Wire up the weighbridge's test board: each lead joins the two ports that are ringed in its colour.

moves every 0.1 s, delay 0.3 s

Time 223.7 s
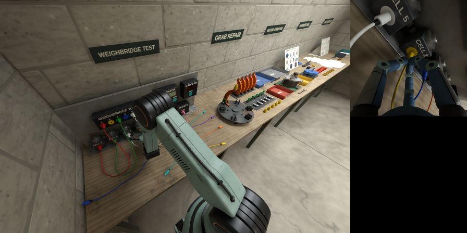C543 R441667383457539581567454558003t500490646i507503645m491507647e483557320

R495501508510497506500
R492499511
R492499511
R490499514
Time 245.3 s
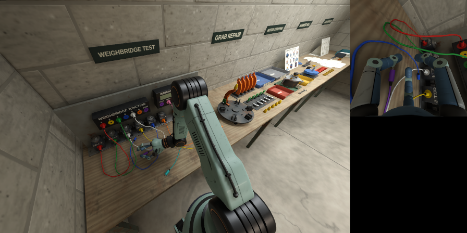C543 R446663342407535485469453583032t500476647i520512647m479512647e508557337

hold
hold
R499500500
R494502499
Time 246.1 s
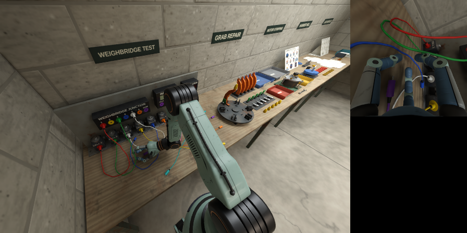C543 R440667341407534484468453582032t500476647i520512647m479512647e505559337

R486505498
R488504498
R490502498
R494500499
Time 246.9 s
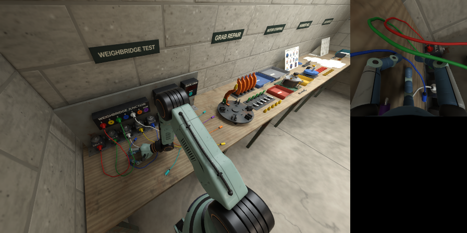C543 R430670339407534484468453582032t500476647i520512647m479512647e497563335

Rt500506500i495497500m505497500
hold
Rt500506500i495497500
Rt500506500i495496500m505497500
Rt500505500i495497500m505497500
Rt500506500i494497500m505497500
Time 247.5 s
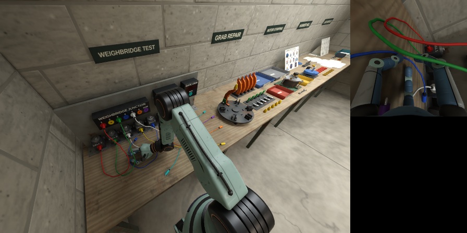C543 R430670339407534484468453582024t500480647i517510647m482510647e497563335

Rt500506500i494497500m505497500
Rt500506500i494497500m505497500
Rt500506500i494496499m505497500
Rt500506500i494496499m505497500
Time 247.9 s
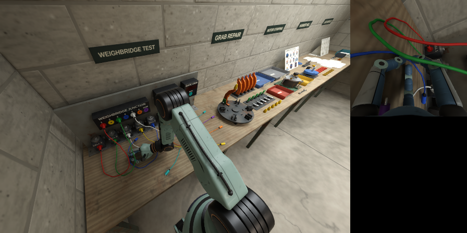C543 R430670339407534484468453582010t500487647i511507647m488507647e497563335

R501499500t500506499i494496499m506497499
R502497500t500507499i493496499m506496499
R505493501m507496498
R509489502t500507497i492495495m507496496
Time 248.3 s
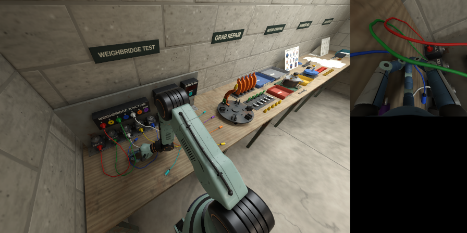C543 R430670339407534484468453582000t500493648i507504648m492504648e498563335

R514487501t500510495i489493493m511494494
R518485498i488492493m511493494
R515488496
R508494498
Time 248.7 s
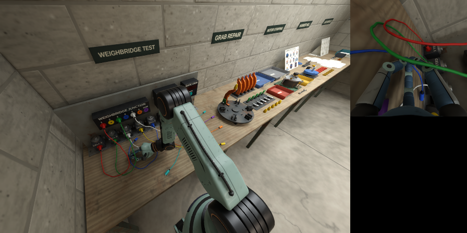C543 R433667339407534484468453582000t500494649i506504650m493504649e499560335

hold
hold
hold
hold
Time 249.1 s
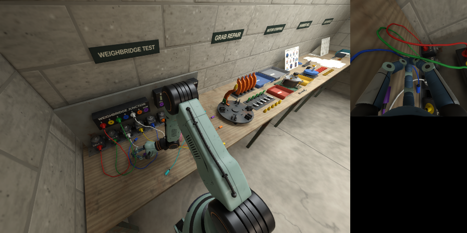C543 R438662339407534484468453582000t500494649i506504650m493504649e504555334

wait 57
R498504502
R496508504t500506496i492495494m507496495
R494510505t500494498i503501497m497501497
R494509505t500483499i513506497m488507498
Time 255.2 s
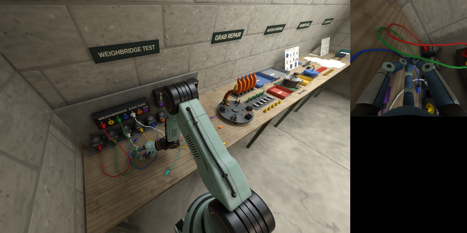C543 R438663339407534484468453582000t500494649i506504650m493504649e503556335

R495509505t500483499i515508498m486508499
R495509505
R495508504
R496507504
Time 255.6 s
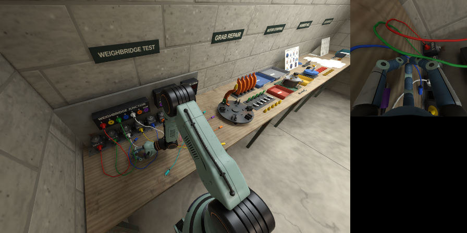C543 R436667341407534484468453582019t500481647i514508646m485508647e502560336

R498505503
hold
R500500500
hold
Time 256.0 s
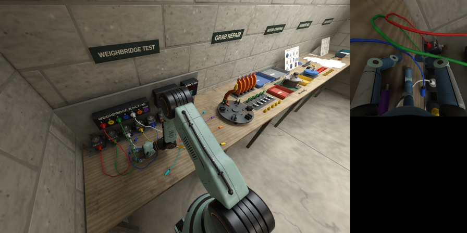C543 R434670343407534484468453582032t500476647i521512646m479512647e501563337

R499500500
R494501499
R489502498
R487502498
R487502497
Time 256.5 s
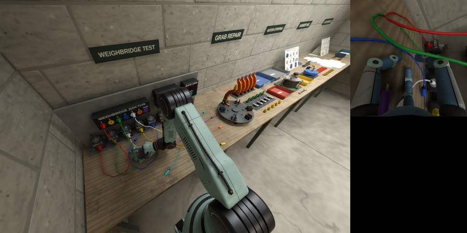C543 R434670343407534484468453582032t500476647i521512647m479512647e500563337

R489502498
R490501498
R494500499
hold
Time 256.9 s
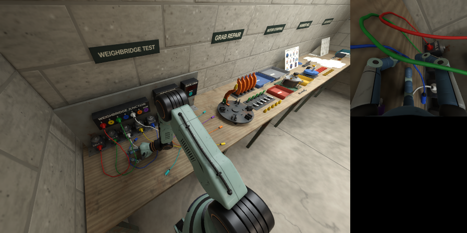C543 R428671342408534484468453582032t500476647i521512647m479512647e497564336

R500500500
hold
hold
R504498500500502498500t500498500i501501500m499501500
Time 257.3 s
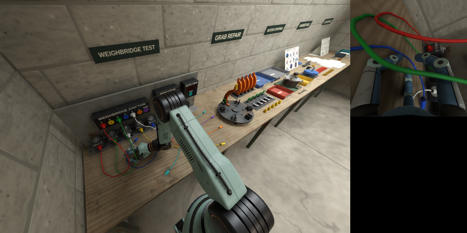C543 R426671341407534484468453582032t500476647i521512647m479512647e495565335

R508496501500503496500
R510494502501504495500
R509494503501505494500
R505494503501506493500
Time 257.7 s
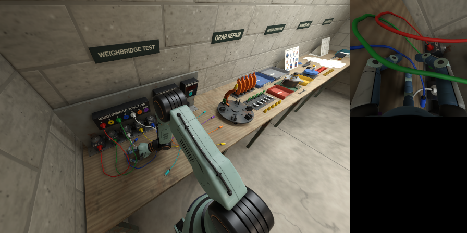C543 R428671341408537486469454583034t500475647i522513647m478513647e496562334

R501495504501507492500
R498495504500506492500
R497495504500506493500
R498496504500505494500
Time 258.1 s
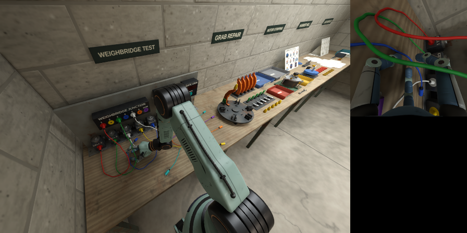C543 R430669343411545493471455585035t500474647i522513647m478513647e497557331

R499497503500504494500
R499497502500504495500
R499498501500503497500
R499499501500501498500
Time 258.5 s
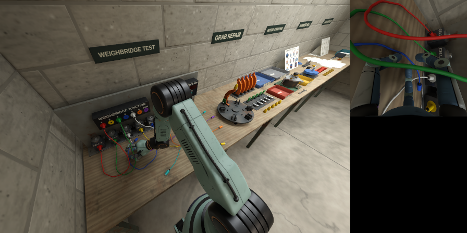C543 R430667345416555501473458587035t500474647i522513647m478513647e497549325

hold
hold
hold
R499504500500499501500
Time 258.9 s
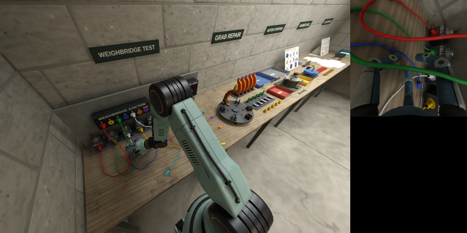C543 R429667346418558503474459587035t500474647i522513647m478513647e496547324

R498508500500498502500
R498510501500498502500
R497510501500498502500
R494506501
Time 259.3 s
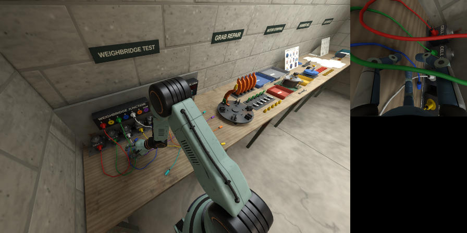C543 R429668346417556502474459587035t500474647i522513647m478513647e496549325

R492503500
R490501500
R491501500
hold
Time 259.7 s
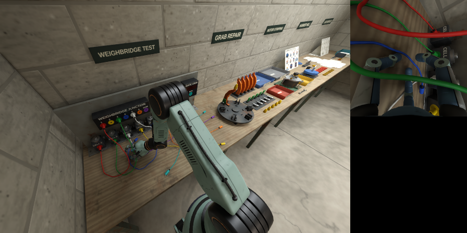C543 R427671346416555500473458587035t500474647i522513647m478513647e495553327

R499500500500500501500
hold
hold
R498500501t500505500i496498500m504498500
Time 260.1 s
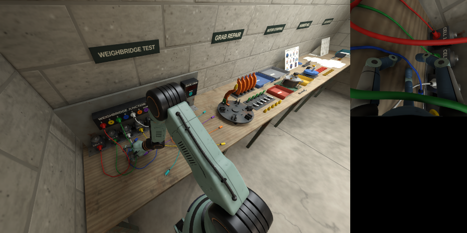C543 R424671346416555500473458587035t500474647i522513647m478513647e493553326

R497500501t500510496i489493495m512493494
Rt500504500i497498500m503498499
Rt500510496i487492494m514492493
Rt500497501i503502502m497502502
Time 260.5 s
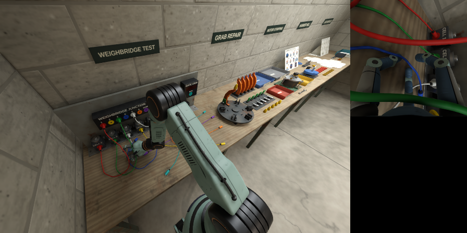C543 R423671346416554500473458587031t500477647i520512647m480512647e493554326

Rt500497501m496502502
hold
Rt500502502i499499502m501499502
Rt500504501i497498501m503498501
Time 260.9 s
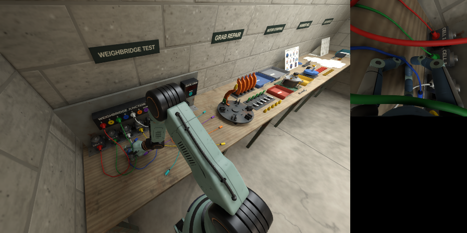C543 R423671346416554500473458587019t500481645i515509645m486509645e493554326

Rt500505500i496498500
Rt500506500i495497500m505497500
Rt500506500i495497500m505497500
Rt500505500m505497500
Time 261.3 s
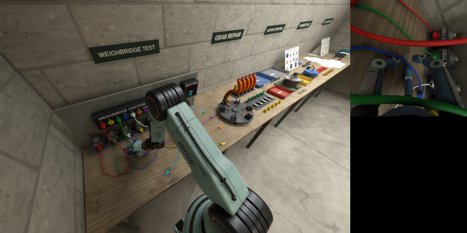C543 R423671346416554500473458587017t500483647i515508647m486508647e493554326

Rt500506500i495497500m505497500
Rt500506500i495497500m505497500
Rt500506500i495497500m505497500
Rt500506499i495497499m506497499
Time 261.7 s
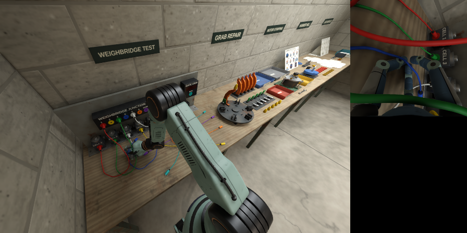C543 R423671346416554500473458587005t500490647i510506647m491505647e493554326

Rt500507499i494496499m507496499
R501499500i493496499
R502497500t500505497i494496496m506496496
R505495500t500510495i489493493m511493493
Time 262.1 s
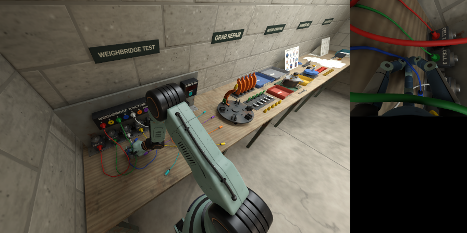C543 R423671346416554500473458587000t500493648i507504648m494504649e493554326

R508494499m512493493
R512493497
R515493496m511493494
R511495497
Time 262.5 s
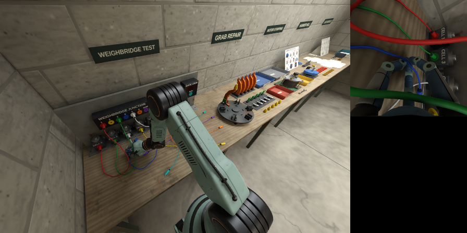C543 R425669346416554500473458587000t500494648i506504648m494504649e494552326

hold
hold
hold
hold
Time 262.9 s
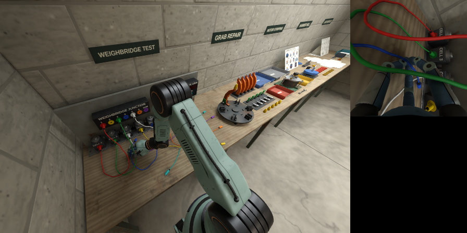C543 R430667345416554500473458587000t500494648i506504648m494504649e496549326

hold
R507496499500499500500
R516492498500497500500
R522489497500495500500
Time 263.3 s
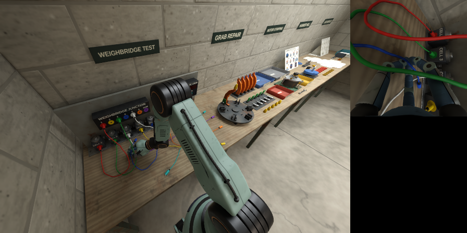C543 R430667345416554500473458587000t500494648i506504648m494504649e497549326

R525487496500494500500
R525485493500492500500
R523485490500491500500
R521486488500490500500
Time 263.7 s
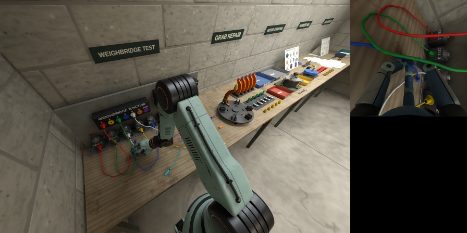C543 R437664344416554496469458585000t500494648i506504648m494504649e501546326

R518486488500489500500
R516487487500489501500
R516488486499489501500
R515490484499489501500
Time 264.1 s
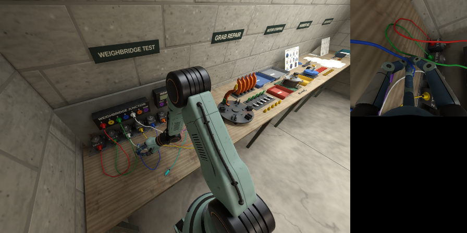C543 R447656338418554483456458579000t500494648i506504648m494504649e510539325

R514491483500489501500
R512494482500489501500
R511495480499489501500
R511496479499489501500
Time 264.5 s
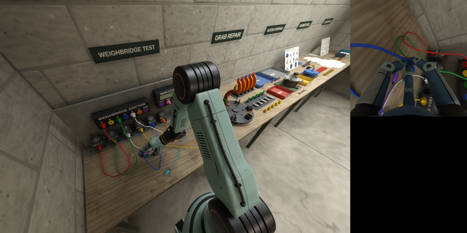C543 R454652331420553470445457572000t500494648i506504648m495505649e514536324

R510497480499489501500
R509498483499491501500
R507498486499493501500
R504498492499495500500
